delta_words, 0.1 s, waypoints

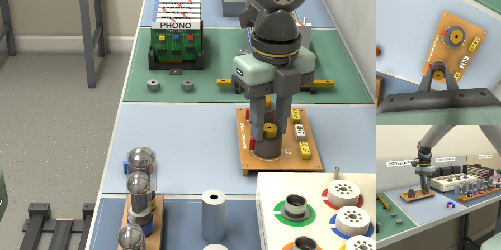R 123 470 751, 0 100 0, 90 0 44, 31. Camera 531, 0 53 85, 100 0 0

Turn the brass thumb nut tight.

R up 1 ccw 27
